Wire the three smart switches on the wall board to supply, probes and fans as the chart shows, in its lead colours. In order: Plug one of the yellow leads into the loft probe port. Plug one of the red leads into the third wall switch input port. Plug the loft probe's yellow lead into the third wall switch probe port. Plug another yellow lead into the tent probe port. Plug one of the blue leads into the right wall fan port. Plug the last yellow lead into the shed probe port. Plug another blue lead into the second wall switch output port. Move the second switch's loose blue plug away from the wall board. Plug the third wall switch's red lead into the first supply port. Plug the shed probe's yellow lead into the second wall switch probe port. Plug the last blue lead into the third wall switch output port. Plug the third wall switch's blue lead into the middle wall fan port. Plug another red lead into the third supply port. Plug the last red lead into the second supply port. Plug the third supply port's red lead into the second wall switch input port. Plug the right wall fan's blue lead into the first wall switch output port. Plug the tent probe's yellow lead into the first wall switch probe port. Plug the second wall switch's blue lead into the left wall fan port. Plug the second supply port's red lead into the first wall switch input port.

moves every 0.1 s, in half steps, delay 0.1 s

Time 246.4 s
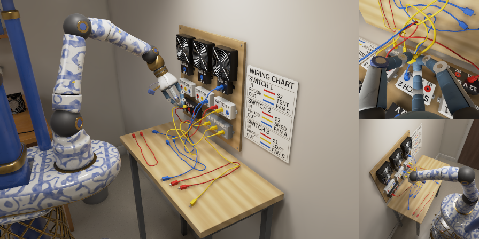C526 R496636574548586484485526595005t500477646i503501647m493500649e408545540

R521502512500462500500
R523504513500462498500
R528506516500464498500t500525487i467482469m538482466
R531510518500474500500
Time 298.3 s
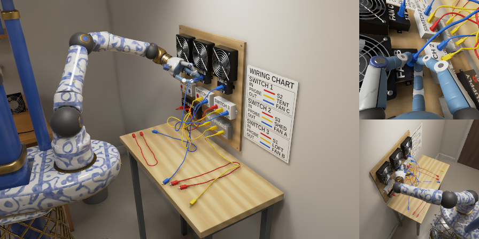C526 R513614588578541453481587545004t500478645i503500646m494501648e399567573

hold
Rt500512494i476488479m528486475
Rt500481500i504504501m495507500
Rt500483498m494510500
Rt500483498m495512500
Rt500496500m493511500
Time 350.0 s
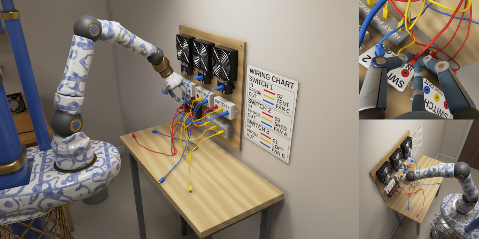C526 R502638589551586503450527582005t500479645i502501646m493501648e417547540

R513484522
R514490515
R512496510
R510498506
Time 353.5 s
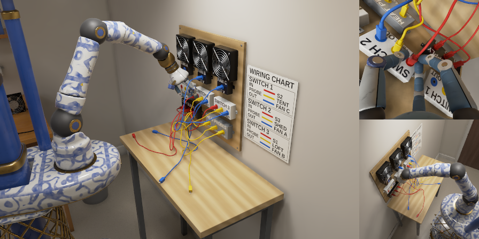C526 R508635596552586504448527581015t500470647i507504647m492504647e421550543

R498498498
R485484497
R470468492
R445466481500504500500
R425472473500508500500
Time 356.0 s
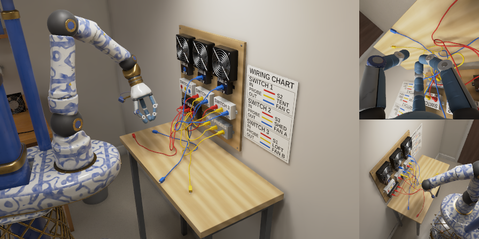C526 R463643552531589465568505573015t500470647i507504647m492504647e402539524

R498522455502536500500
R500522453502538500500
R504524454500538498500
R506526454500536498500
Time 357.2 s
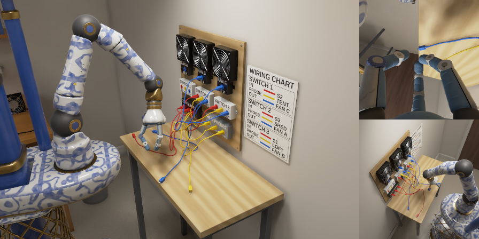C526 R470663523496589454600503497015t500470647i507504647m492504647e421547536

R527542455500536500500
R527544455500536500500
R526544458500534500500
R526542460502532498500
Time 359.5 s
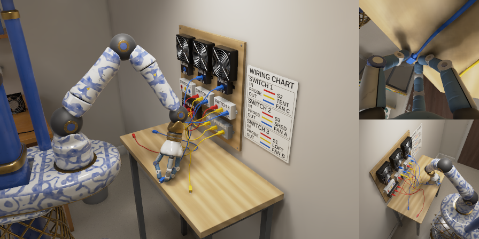C526 R479685507478590462589503455014t500470647i506503645m492504647e446564540

Rt500505499i500500501m504499499
R498504500t500507499i498499501m505498499
hold
Rt500505500
R500504498t500505498i495497497m510496495
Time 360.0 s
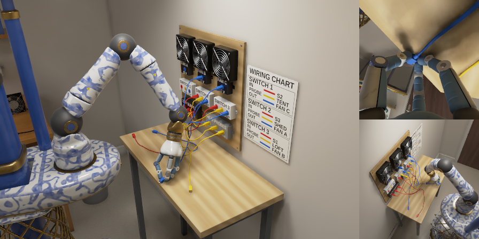C526 R479685507478590462589503455009t500476647i504503646m492503648e446564540

Rt500518491i480488484m525487481
Rt500529483i468481468m537480464
R500500498t500532480i465480462m539479458
R500496498t500531481m539480459
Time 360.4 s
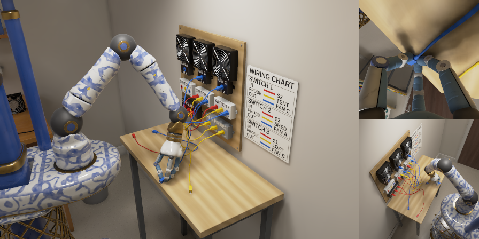C526 R479686507478590462589503455005t500479645i503502645m493501647e446564540

R498482502500498500500t500528484i468481467m537481463
R497464507500492500500t500522489i473484475m532484472
R497446513500484500500t500521489i475485477m531485474
R496440517500478500500
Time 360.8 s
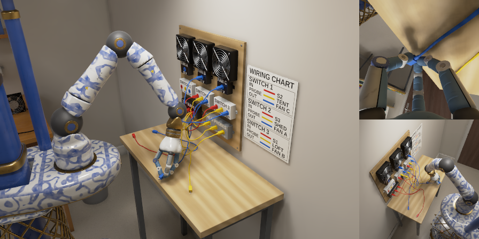C526 R479678509480590460592503460005t500479645i503502645m493501647e441559539

R495460513t500523488i473484475m532484472
R499486504500496500500t500526486i470482470m535482467
Rt500525486i471483471m535483468
Rt500521489i475485477m531485474
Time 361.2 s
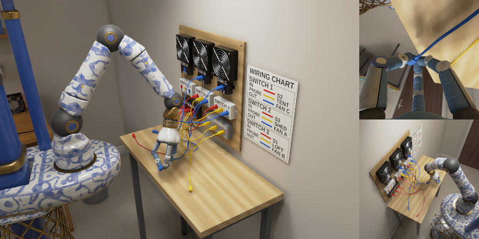C526 R478673510483590459594503467005t500479645i503502645m493501647e436555538

hold
hold
R495480513500484500500
R489460525500468500500
R484458530498464500500
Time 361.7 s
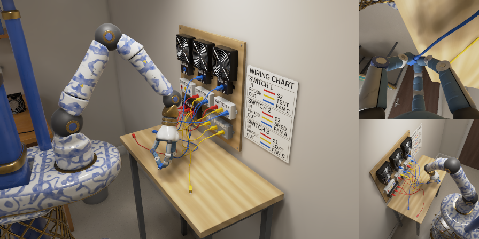C526 R477669513488590458598502478005t500479645i503502645m493501647e431552537

R486466530498464500500
R488470531500462500500
R486472532500462500500
R485474534500464500500
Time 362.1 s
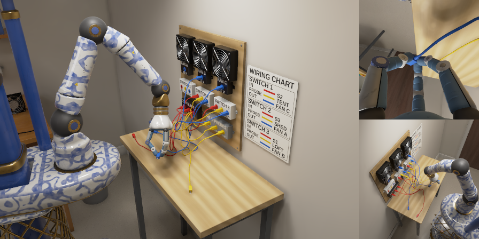C526 R475662520501590455600502507005t500479645i503502645m493501647e420546534

R487476536500464500500
R486478538500464500500
R484480538498464502500
R484482540498464502500
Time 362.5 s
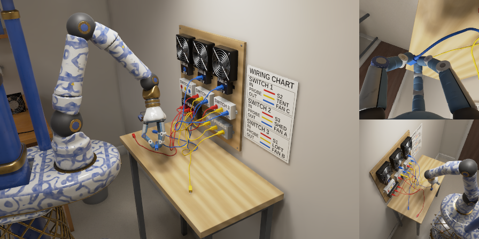C526 R472657528513589457594502534005t500479645i503502645m493501647e412543530

R485484542500464500500
R485484542502464500500
R485484542500464500500
R487486544500464500500
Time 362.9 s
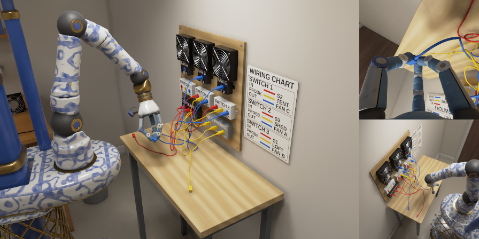C526 R468653537525589462581502559005t500479645i503502645m493501647e407540526

R487486546500464500500
R487488544500464500500
R489488543500464500500
R489490545500464502500
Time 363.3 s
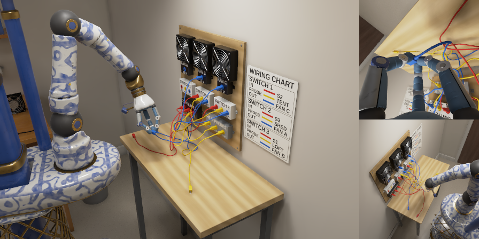C526 R466650547535589470562502579005t500479645i503502645m493501647e403539524

R492490547502464502500
R492490549502462500500
R492490549500462500500
R497490550500464500500
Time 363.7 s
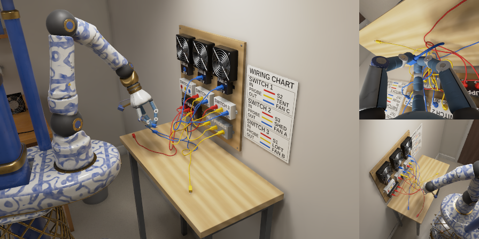C526 R464648558541589481537502593005t500479645i503502645m493501647e401539522

R498490549502464500500
R500490549502462500500
R502488547500464500500
R504488548500464500500
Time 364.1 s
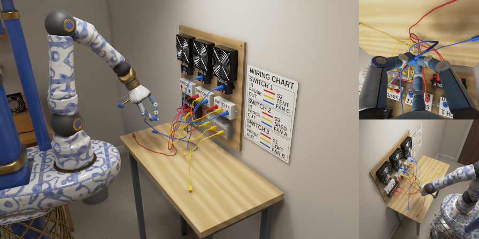C526 R464646570545589493510502599005t500479645i503502645m493501647e400539522

R505490550502462500500
R509490549502462500500
R513488550502464500500
R519488551502464500500
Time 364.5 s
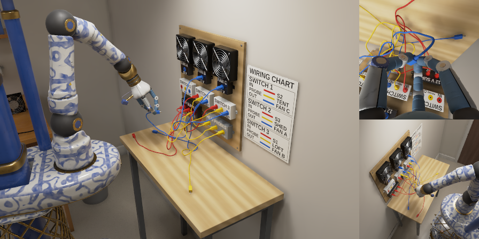C526 R466644581545589507482502598005t500479645i503502645m493501647e401539524

R528486553500462500500
R541482555500462500500t500523489i473484475m532484472
R551480556502464500500t500521489i475485477m531485474
R561482554502472500500t500523488i473484475m532484472
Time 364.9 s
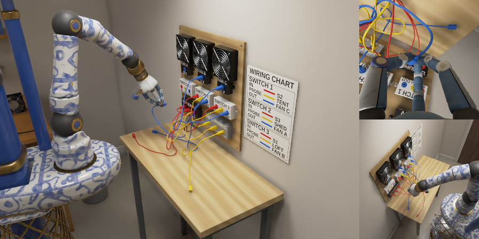C526 R474640594542589519455502590005t500479645i503502645m493501647e406541528

R566486551502478500500t500526485i470482470m535482466
R565492543t500529483i467481466m538481462
R558498530502496500500t500530482i466480463m539480459
R545502521
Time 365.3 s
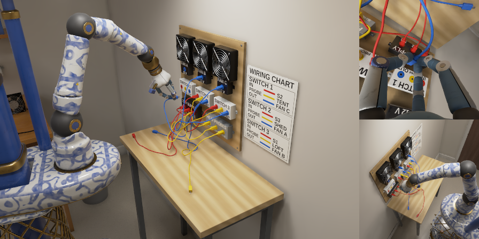C526 R488638604539589523447501585004t500479645i502502645m493501647e415545535

R537504512t500528484i468481467m537481463e519514522
R520502508t500522488i474484475m532484472
Rt500521489i475485477m531485474
hold
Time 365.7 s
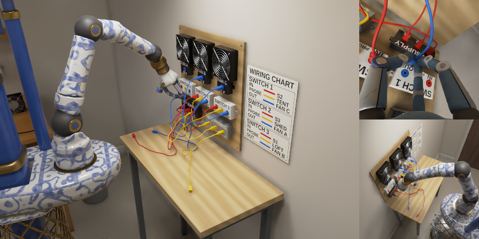C526 R493639606539589524447501584005t500479645i503502645m493501647e418547539

R500500498
hold
R500498500500498500500
R506486507498494500500
R511476514498490502500
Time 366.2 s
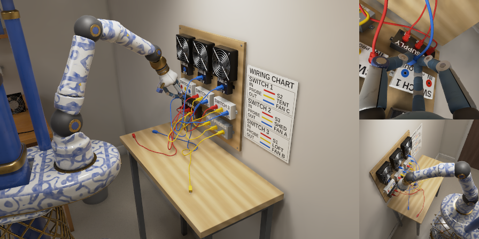C526 R493638606539589524445501584005t500479645i503502645m493501647e418547538

R513480514498490502500
R512490510500492502500
R512496508
R510498506
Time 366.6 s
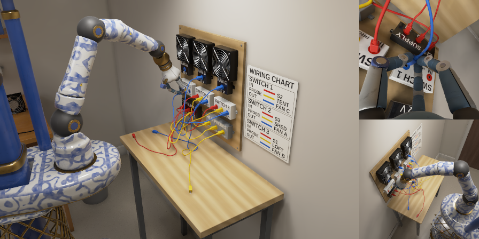C526 R495635609536590526440501580005t500479645i503502645m493501647e421548538

R507498505
R507500505
R509500504
R509500504
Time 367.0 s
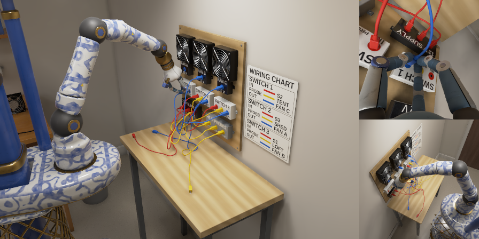C526 R497635610536590526440501580005t500479645i503502645m493501647e422549539

R509500504
R511500504t500524487i471483472m534483469
R513502505t500527484i469481467m536481464
R513502505t500530482i466480463m539480459
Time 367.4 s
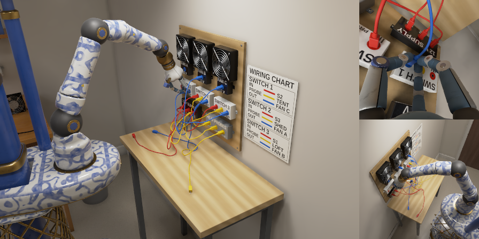C526 R498635610536590526440501580005t500479645i503502645m494502647e424550540

R516502507
R515500505
R513500505
Rt500529482
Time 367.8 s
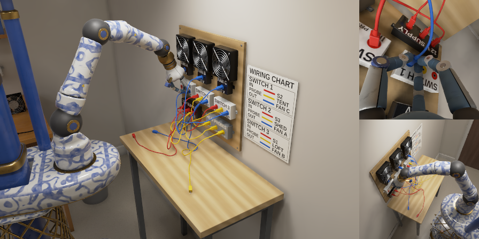C526 R499635611536590526440501580004t500480645i503502645m494502646e424550541

R507502503
R502502500
R500500498
R498498498
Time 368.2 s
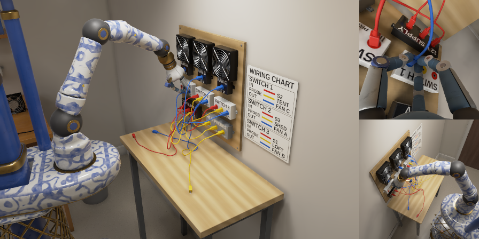C526 R499635611536590526440501580004t500480645i503502645m494502647e424550540

hold
Rt500527485i469481468m536481465
Rt500529482i466480463m538480459
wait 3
Rt500495498i499499499m507498496
Rt500483499i504502502m499503500
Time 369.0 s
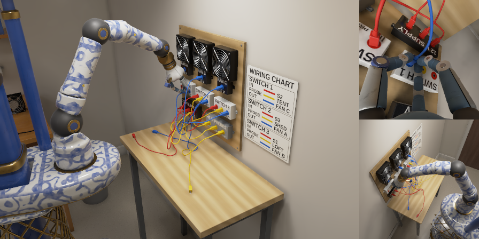C526 R499635611536590526440501580005t500479645i503502645m493501647e424550540

Rt500485498
Rt500482499
Rt500496502
Rt500502503m501500500
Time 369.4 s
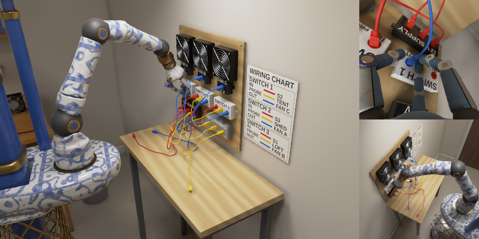C526 R499634611536590526440501580022t500460643i507504647m492504647e423550540

Rt500506503
hold
hold
hold
hold
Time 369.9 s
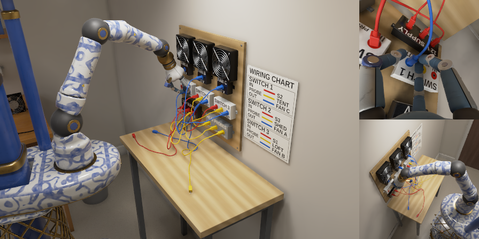C526 R499634611536590526440501580018t500466646i507504647m492504647e423550540

R485484495500502500500
R468468486500506500500
R447470473498514500500
R430484462498522500500
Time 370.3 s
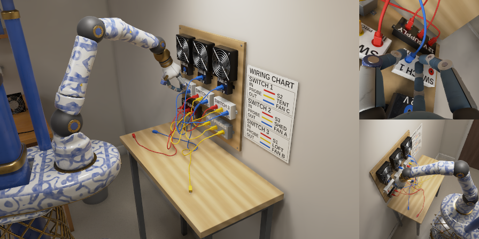C526 R493630607538590524445501583018t500466646i507504647m492504647e417546537

R421492450500530498500
R423496439500534500500
R433500439498536500500
R444504441498538500500
